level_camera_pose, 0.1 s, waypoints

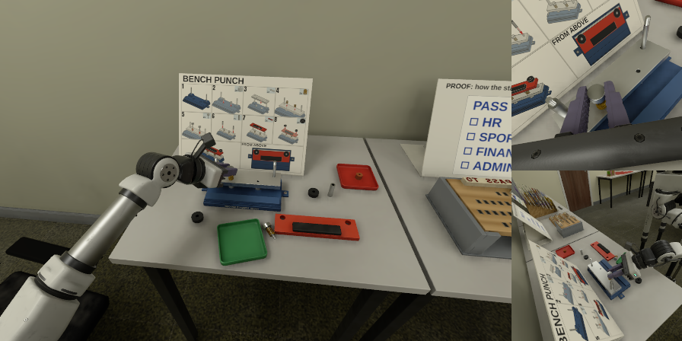R -75 431 516, 55 53 64, 76 0 -65, 20. Base. Head 5 40. Camera 516, 0 64 77, 100 0 0
R481608379555553564576500435020 B500500500 E500500

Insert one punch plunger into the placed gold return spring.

R481609379555553564576500435010 E496501
